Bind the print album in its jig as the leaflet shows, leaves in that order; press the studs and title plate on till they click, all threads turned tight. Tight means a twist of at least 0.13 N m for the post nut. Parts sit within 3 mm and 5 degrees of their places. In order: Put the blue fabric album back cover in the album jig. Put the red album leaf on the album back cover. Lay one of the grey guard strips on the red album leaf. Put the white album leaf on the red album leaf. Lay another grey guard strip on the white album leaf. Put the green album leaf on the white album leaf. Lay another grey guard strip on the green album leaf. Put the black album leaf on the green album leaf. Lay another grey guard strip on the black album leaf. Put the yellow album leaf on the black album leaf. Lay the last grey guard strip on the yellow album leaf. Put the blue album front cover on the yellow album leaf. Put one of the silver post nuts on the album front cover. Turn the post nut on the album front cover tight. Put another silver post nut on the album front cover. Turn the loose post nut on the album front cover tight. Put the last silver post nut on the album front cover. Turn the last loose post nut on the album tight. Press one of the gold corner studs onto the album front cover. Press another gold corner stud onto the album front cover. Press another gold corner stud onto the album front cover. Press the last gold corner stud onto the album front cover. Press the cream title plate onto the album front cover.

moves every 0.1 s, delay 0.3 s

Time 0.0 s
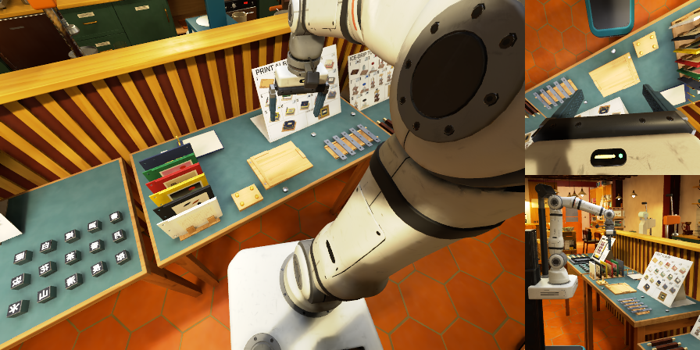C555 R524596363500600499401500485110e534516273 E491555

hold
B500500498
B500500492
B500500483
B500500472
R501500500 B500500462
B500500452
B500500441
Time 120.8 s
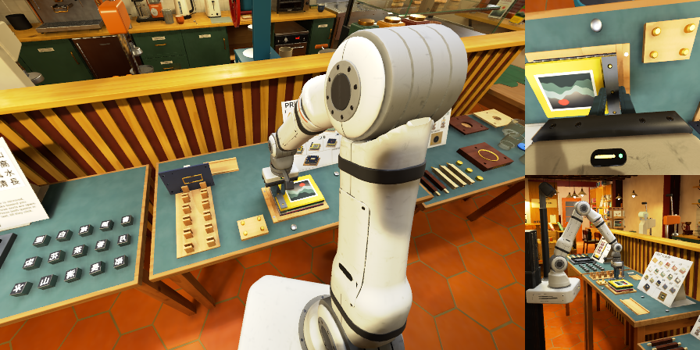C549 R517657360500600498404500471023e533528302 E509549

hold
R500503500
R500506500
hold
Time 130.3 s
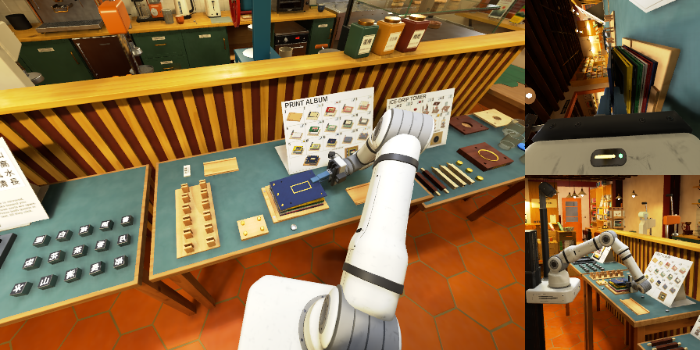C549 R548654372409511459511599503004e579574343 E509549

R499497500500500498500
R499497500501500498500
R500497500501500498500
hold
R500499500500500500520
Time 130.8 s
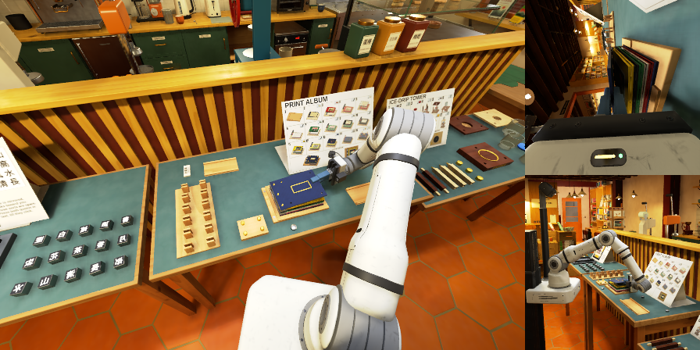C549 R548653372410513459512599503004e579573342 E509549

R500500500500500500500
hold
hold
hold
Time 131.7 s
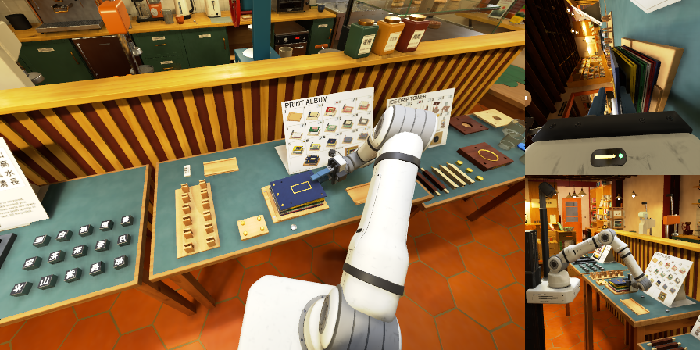C549 R548653372410515459514599504024e578572342 E509549

R508501502504500487500
R509501502505500485500
R509501502505500484500
R508501502504500485500
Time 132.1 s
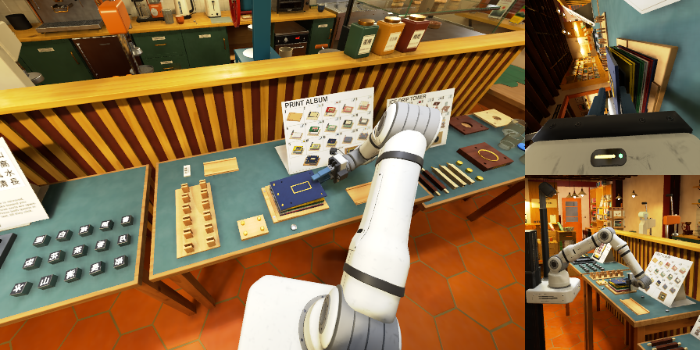C549 R549653372412524460524597507024e578568340 E509549

R508502503504500487500
R507503503503500491500
R506502502501500495500
R504501501500500497500
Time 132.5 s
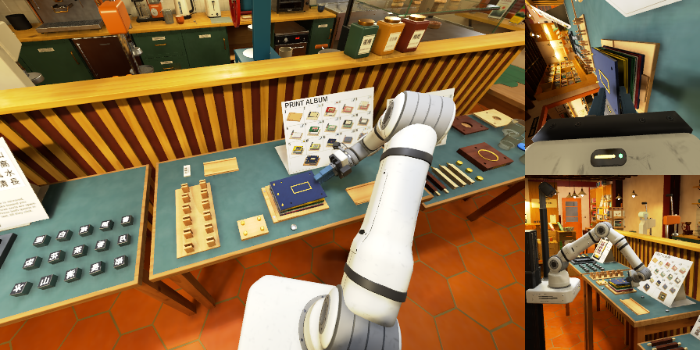C549 R553654373420546462545589513024e575560335 E509549

hold
hold
hold
R505492503
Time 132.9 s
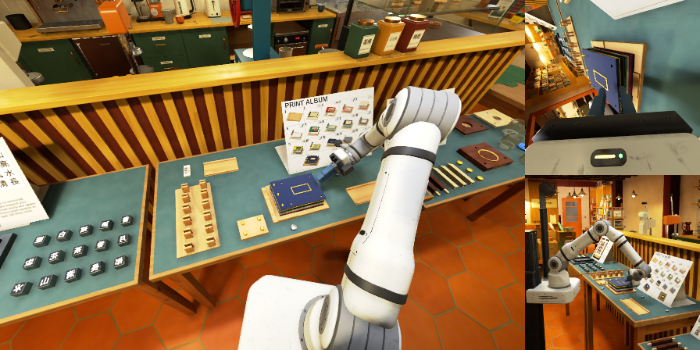C549 R555655374425555463553583515024e574558334 E509549

R511484506501499500510
R511480506506496501500
R508481506511493501500
R507488506520486501500
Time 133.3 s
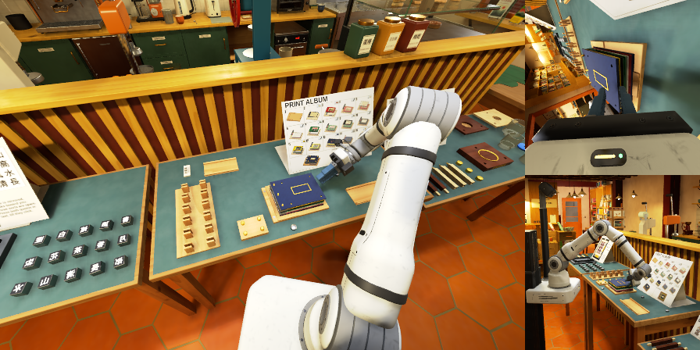C549 R556654375425555463553583515024e575558333 E509549

R508498507528479501500
R509503508531476501500
R509504508530475501500
R510505509529473500500
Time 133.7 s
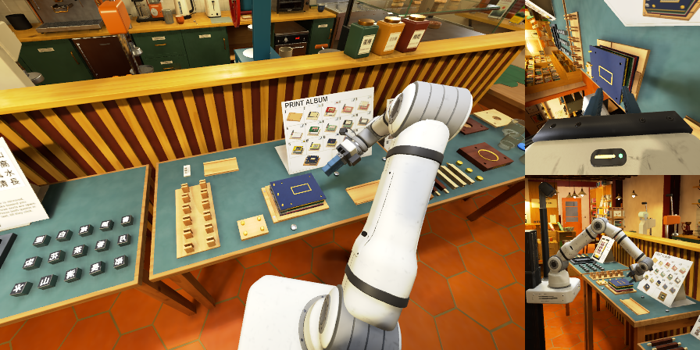C549 R560646378428560465549579536034e574554331 E509549

R510505510528471499500
R510505510526470499500
R510505509525470498500
R511505509524469497500
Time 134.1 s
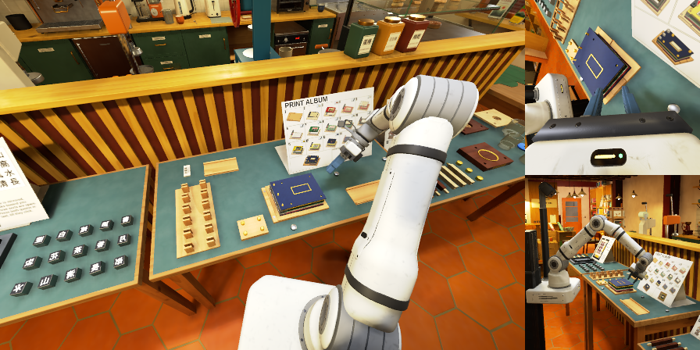C549 R564648381440574471525552582034e572551328 E509549

R511504509523468497500
R510505510521466496500
R510505510519466495500
R511504510518465494500
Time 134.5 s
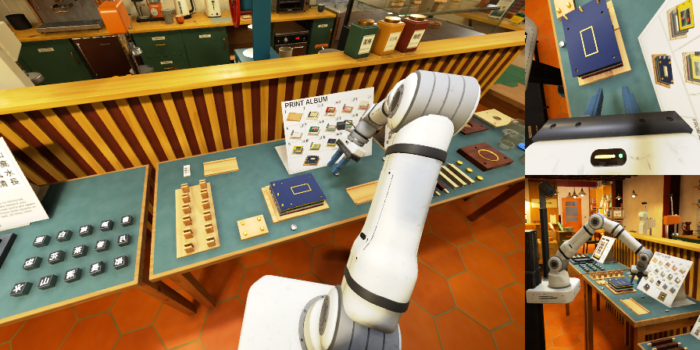C549 R569651385454586477483516597034e569548327 E509549

R512503509517464494500
R511504509515464493500
R510504509513464492500
R509504508511463491500
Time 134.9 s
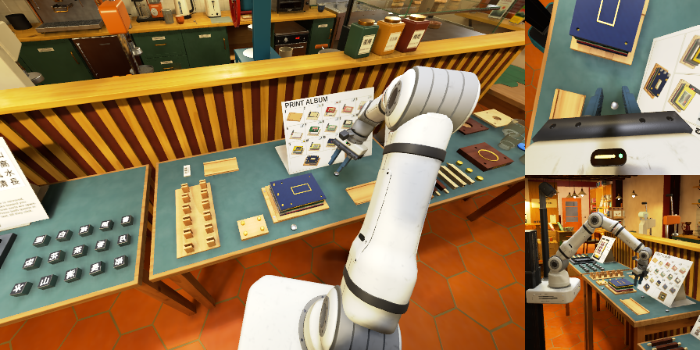C549 R574653390470594485436492576034e567546325 E509549

R509505507510464491500
R508505507508466491500
R507506506506471492500
R505513505503483495500
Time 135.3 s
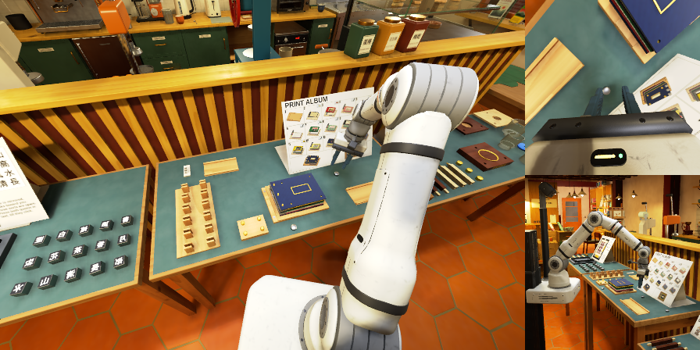C549 R578655394487599493405490529034e564544324 E509549

R505518504
R503514503
hold
hold
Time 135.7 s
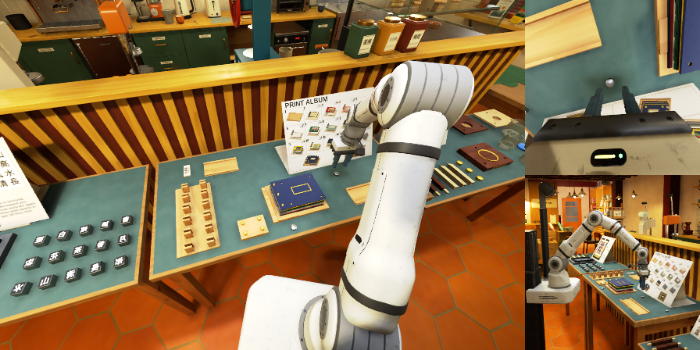C549 R581658397499600499401499487034e562544325 E509549

hold
R501510500
R501520500
R500524500
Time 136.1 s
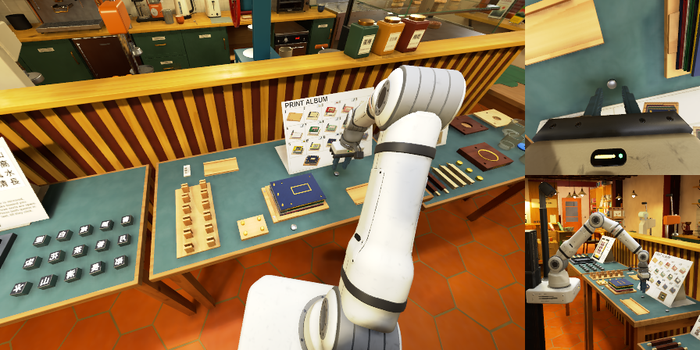C549 R582662397500600499401499487034e563546327 E509549

R500520500
R500511499
hold
hold
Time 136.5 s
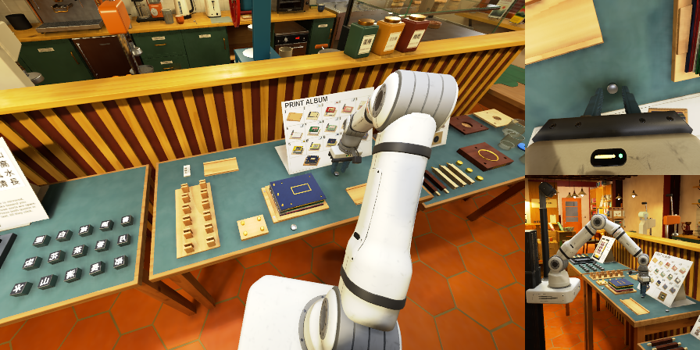C549 R582669397500600499401499487034e564550330 E509549

R500499500500500500466
hold
hold
hold
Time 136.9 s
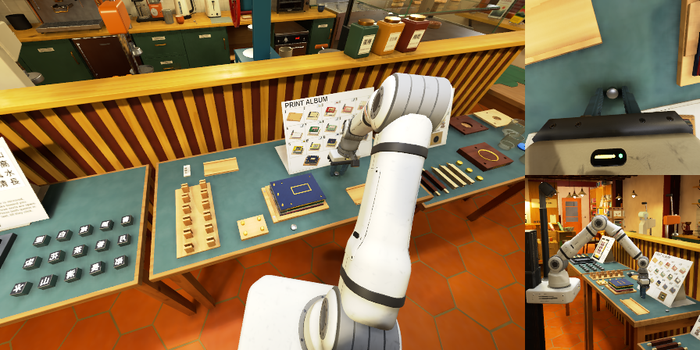C549 R582672397500600499401499487034e564551331 E509549

hold
hold
hold
hold
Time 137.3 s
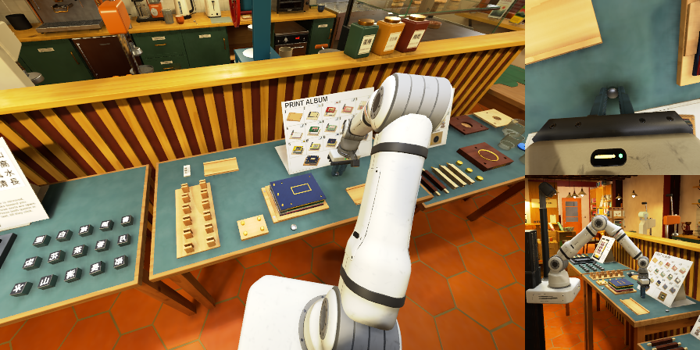C549 R582672397500600499401499487020e564551331 E509549

R500490500
R499480499500499500500
R494473495500493500500
R488471491500486500500
R481476486500475500500
R476483482500465500500
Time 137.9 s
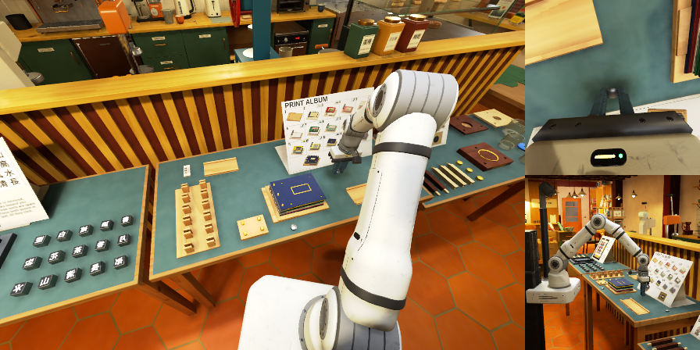C549 R582666397500600499401499485020e564549329 E509549

R473487479500461500500
R472488478500460500500
R472488477499460500500
R472488478499460500500
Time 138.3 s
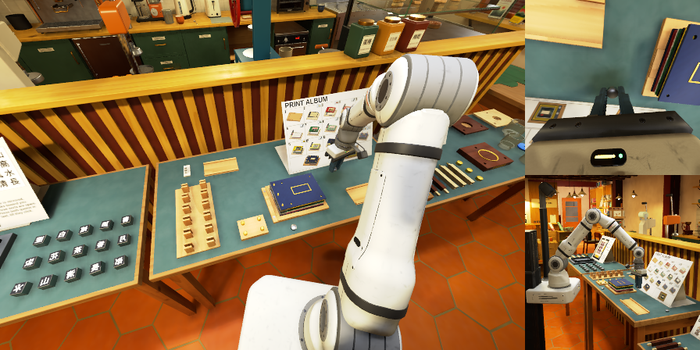C549 R573657390500600499416500446020e559540321 E509549

R472488478500461500500
R471488478500461500500
R471488478500460500500
R472489478499460501500
